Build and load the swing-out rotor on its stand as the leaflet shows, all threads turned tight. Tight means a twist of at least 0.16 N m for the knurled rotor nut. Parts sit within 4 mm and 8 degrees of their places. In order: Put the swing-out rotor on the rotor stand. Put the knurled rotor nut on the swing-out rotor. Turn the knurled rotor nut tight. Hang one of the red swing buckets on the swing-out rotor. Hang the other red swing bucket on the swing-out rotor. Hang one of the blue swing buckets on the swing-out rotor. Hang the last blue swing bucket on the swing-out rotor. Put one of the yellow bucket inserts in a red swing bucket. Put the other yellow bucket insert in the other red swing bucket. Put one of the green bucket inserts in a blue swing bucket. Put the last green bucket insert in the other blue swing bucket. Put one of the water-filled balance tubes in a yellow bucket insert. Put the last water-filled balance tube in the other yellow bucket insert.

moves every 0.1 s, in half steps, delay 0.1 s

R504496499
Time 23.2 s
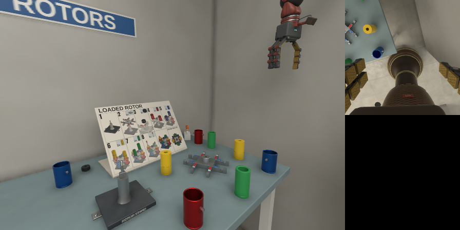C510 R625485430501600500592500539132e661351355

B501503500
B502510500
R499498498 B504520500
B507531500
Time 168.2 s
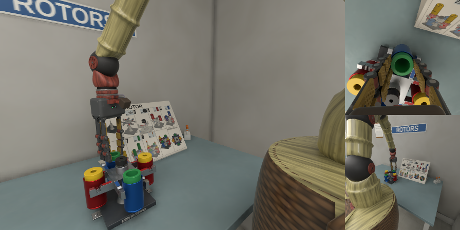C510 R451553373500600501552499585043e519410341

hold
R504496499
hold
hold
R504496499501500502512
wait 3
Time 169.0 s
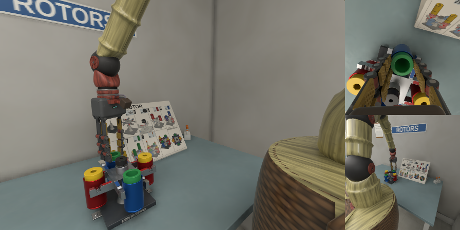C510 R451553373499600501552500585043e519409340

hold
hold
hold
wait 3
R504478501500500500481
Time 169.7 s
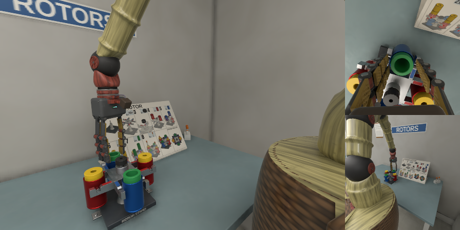C510 R451553373500600501552500585055e519409340

R509458508500502500500
R526448530500508500500
R547452553500514500500
R565462570500516500500
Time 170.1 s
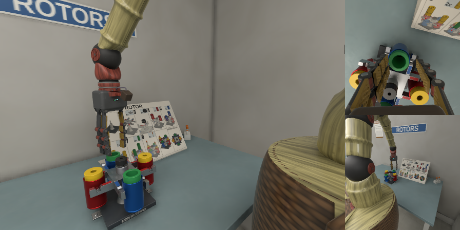C510 R453547376499600501554499584055e523405340

R571468577499518498500
R576474577499518498500
R576478577501516498500
R578482577501516498500
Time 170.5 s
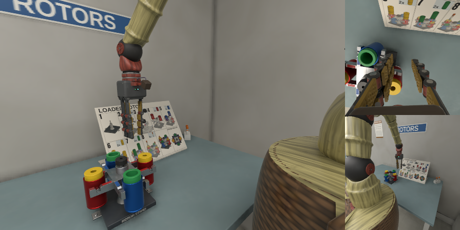C510 R467540392499600500565500576036e533401346

R578482579502518499500
R581486580502518499500
R579488581501516498500
R577490581501516498500
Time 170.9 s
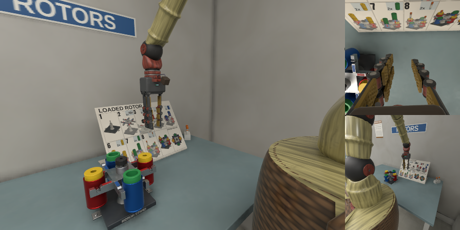C510 R484537409499600500574500567036e541399352

R573492582502518499500
R572494585502518499500
R570494587502516499500
R569496588499516498500
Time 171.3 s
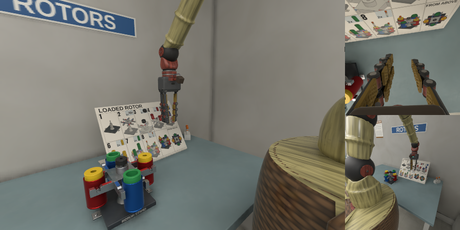C510 R499536427500600500582500557036e548400361

R565500589501518498500
R560502593502518499500
R556502596502516499500
R552506597502516499500
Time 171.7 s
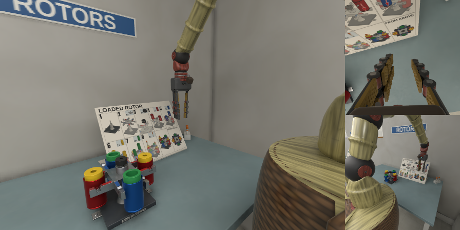C510 R512536447500600500589500547036e553405371

R545510599502518499500
R537514602502518499500
R531518601502516499500
R523524602502516499500
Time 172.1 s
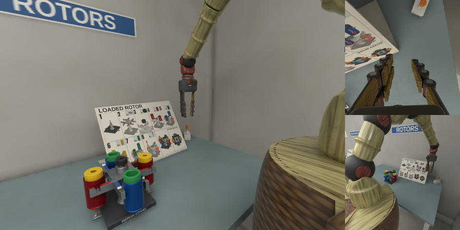C510 R522539469500600499594500535036e555415385

R514530602502516501500
R504540595502516501500
R496550583504518499500
R494550556504514499500
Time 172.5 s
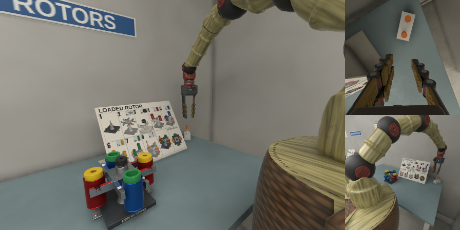C510 R525546491500600499597501523036e555432400

R494542527502510501500
R496520507502506501500
hold
hold
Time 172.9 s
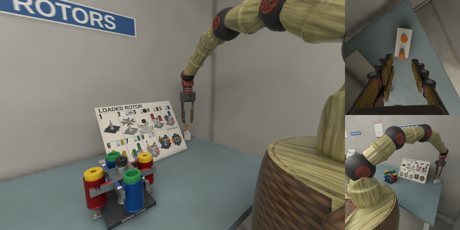C510 R524555500500600499599500515036e554445407

R499498496
hold
hold
hold
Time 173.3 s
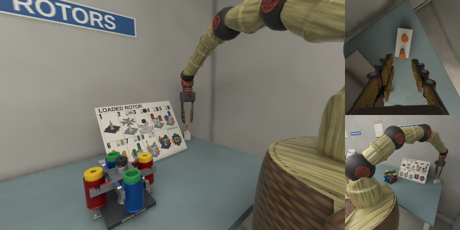C510 R524555499500600500599500515036e554445406

R499498496
hold
hold
hold
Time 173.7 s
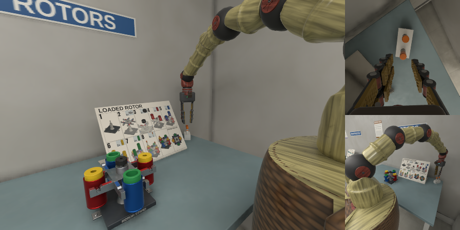C510 R523555499500600500599500515036e554445406

R504496505
R505496509
R504504507
R502512501
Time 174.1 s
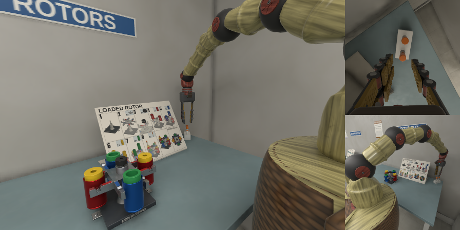C510 R523555501500600500599500515036e554446407

R501522498
R501526498
R501528498
R501524498
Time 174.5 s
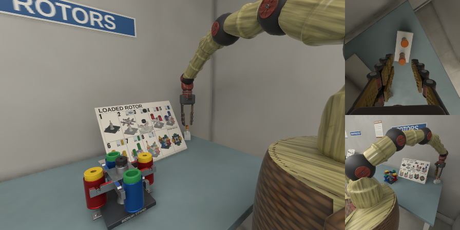C510 R524560501500600500599500515036e554450408

R501518498
R501512498
R501506498
R501504498
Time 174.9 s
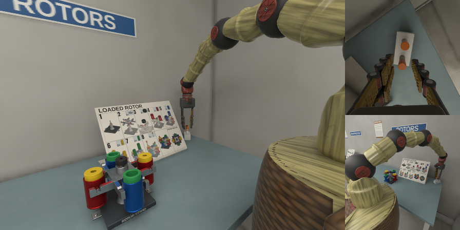C510 R523565501500600500599500515036e553452409

hold
hold
R501496498500500500476
hold
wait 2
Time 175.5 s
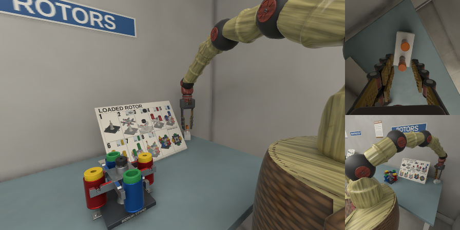C510 R523566501500600500599500515036e553453409

hold
hold
hold
hold
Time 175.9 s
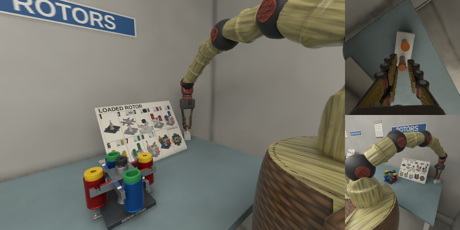C510 R523566501500600500599500515016e553453409

hold
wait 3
R503494495
hold
hold
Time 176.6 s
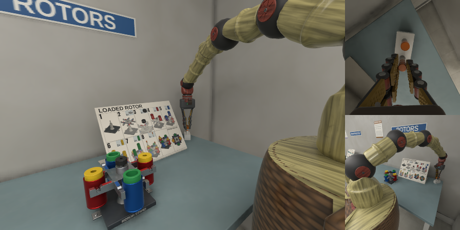C510 R523566501500600500599500515015e553453409

hold
R501476498
R501450498
R502424491502498501500
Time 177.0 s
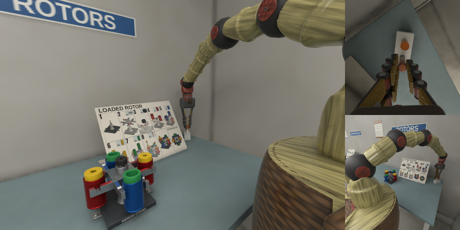C510 R523563501500600500599500515015e553452409

R502414479500496500500
R496416453500490500500
R492430427500486500500
R487442408500484500500
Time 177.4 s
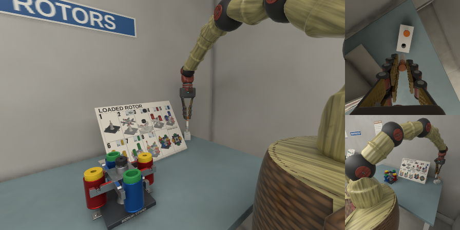C510 R523547494500600501598500520015e554438403

R485450402498484499500
R482460399498484499500
R479466398498484499500
R477468396498484499500
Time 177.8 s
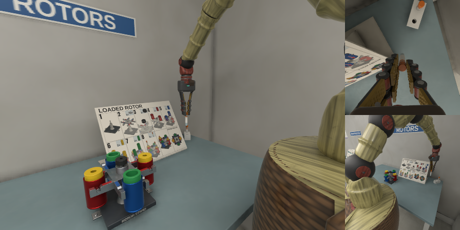C510 R519538474500600501595500531015e554418388

R477470396498484501500
R475472397498484501500
R473474397498484499500
R471476396498484499500
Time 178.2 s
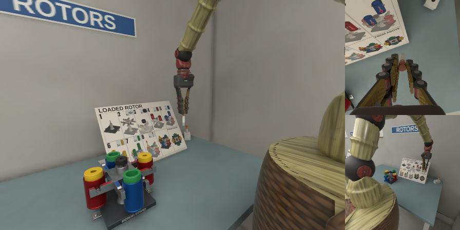C510 R514532451500600502590499543015e554405373

R469478397498484501500
R467480397496482501500
R467482397496482501500
R463484400498484501500
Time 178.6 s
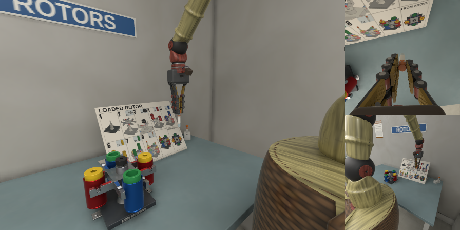C510 R507528429500600501584499554015e553397359

R461486399498484501500
R459486400498484499500
R459488400498484499500
R457490400498484501500
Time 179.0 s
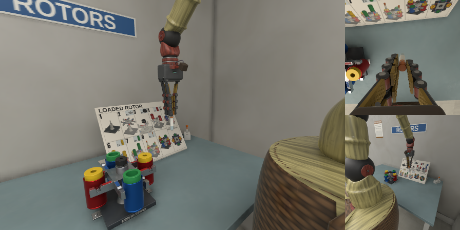C510 R498525408501600501577499563015e553392346

R455492401498484501500
R453496401498484501500
R450500404498484501500
R449506407498482501500
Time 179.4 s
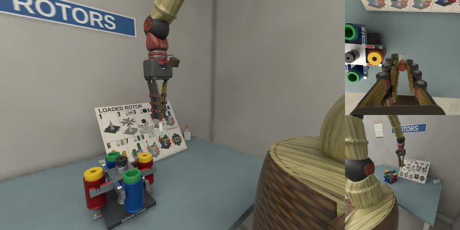C510 R488525387501600502569498572015e552389336

R450514413496484501500
R464522436496486501500
R478524463499490502500
R491514484499494502500
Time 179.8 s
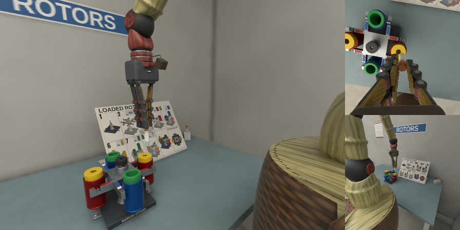C510 R479528371501600501561499580015e548389331

hold
hold
R501498498
R501498498
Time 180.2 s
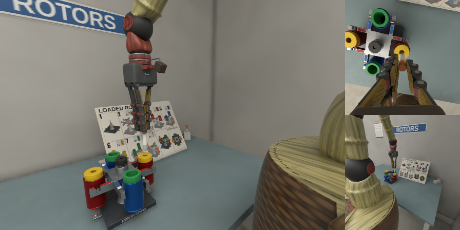C510 R478530370500600501559499581015e546390331

hold
hold
R502498501
hold
hold
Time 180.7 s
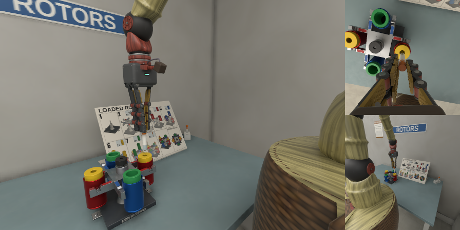C510 R478530370500600501559500581015e546390331

hold
R501500498
R501506498502500501500
R502512499
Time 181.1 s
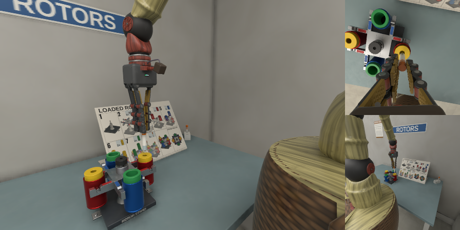C510 R478531370500600501559499580015e546391331

R502516499
R502518499
R502520499
R504524499
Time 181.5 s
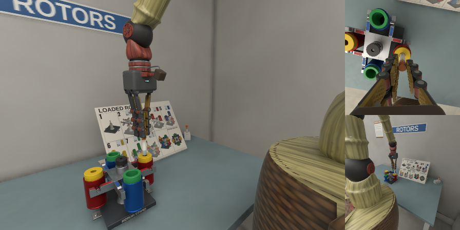C510 R477535370500600501559499580015e544392332

R504530499
R504534499
R504534499
R502528499
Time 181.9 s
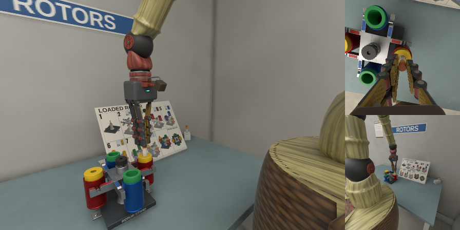C510 R478542370500600501559499580015e540395334

R501522498
R501512498
R504506499
hold
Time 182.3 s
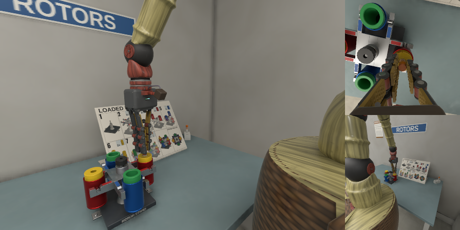C510 R477547370500600501559499580015e537397336

hold
hold
R502496499500500500513
hold
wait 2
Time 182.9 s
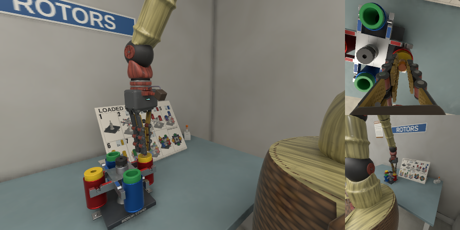C510 R477548370500600501559499580015e537398336

hold
hold
hold
hold
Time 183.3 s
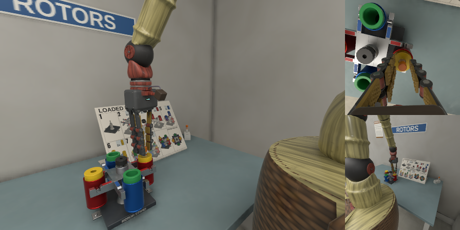C510 R477547370500600501559499580028e537398336

R504476499500500500508
R507456502
R523446520500502500500
R543450539500506500500
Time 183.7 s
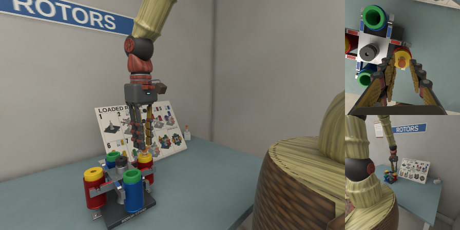C510 R478542371500600501559499580029e540396335

R557460564498508501500
R564472579500506500500
R566486587500506500500
R563492590502508499500
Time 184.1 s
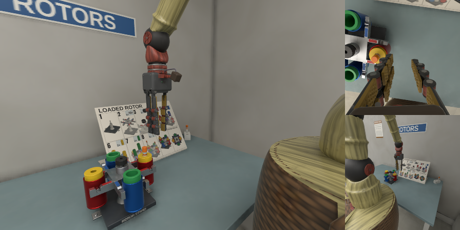C510 R490535385499600501563500578036e548392337

R559496591501508498500
R557498591501506498500
R556504594502506499500
R553504599502508499500
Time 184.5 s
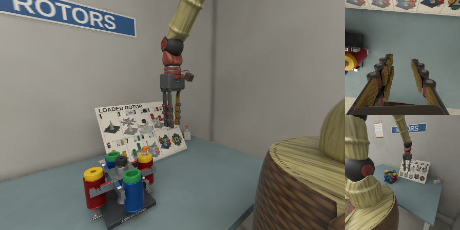C510 R502535405499600500567501574036e552393346

R549506598501508498500
R545508599502506499500
R541512600502506499500
R539512601502508499500
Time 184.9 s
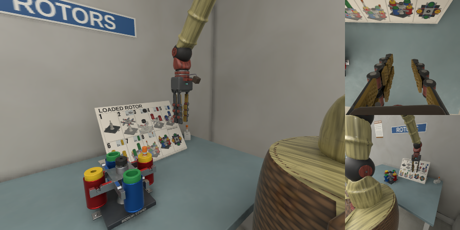C510 R512537427499600499571501571036e554397358

R537512602504508499500
R535512602504506499500
R531514601502506499500
R526516605502508499500
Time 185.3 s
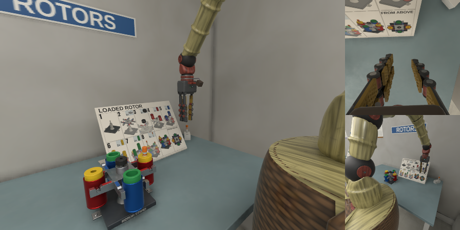C510 R519540449500600500574500567036e555405371

R523518604502508499500
R519516605502506499500
R517518604502506499500
R513520605502506501500
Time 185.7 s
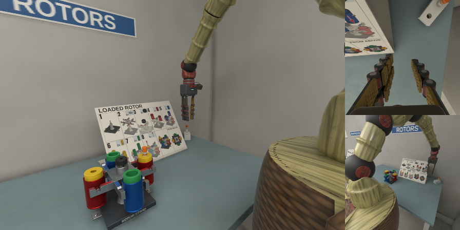C510 R523544472500600499578501563036e555417386

R509522604502508501500
R506522603502508499500
R502524596504506499500
R498524590504506501500
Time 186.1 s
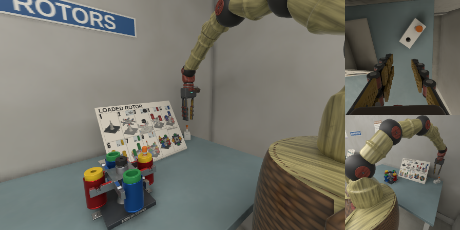C510 R525549494500600499581501559036e555435401

R496524570502506501500
R496522547502504501500
R497514524
hold
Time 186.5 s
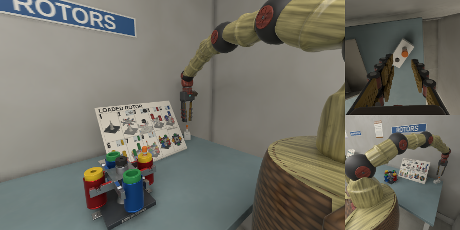C510 R524555509500600499583501556036e554455411

hold
hold
hold
hold
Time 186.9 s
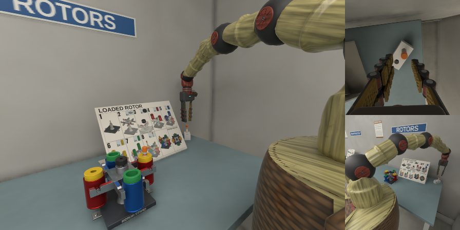C510 R524555509500600500583500556036e554456411

R499498496
hold
hold
hold
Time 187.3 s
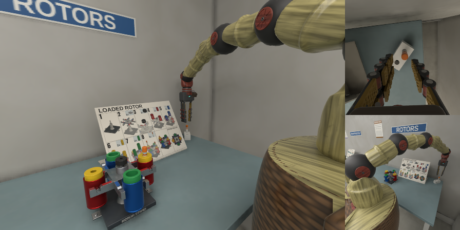C510 R523555509500600500583500556036e554456411

R504498505
R505498511
R504506507
R502512501
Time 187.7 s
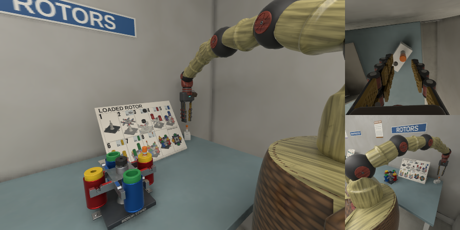C510 R524556511500600500583500556036e554459412

R503522495
R503526495
R503526495
R501524498
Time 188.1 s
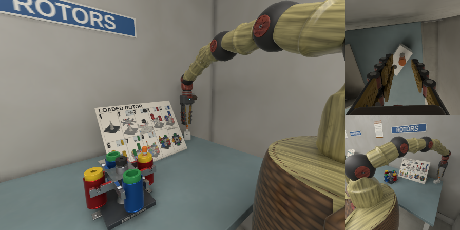C510 R524561511500600500583500556036e554462413

R501518498
R503514495
R503506495
R503502495
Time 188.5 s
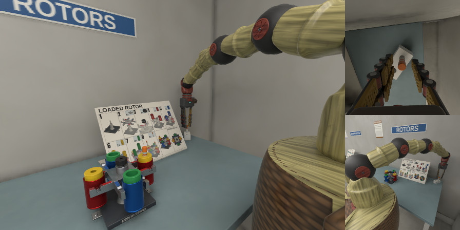C510 R524566511500600500583500556036e554465414

R501498496
hold
R501496496500502500476
hold
hold
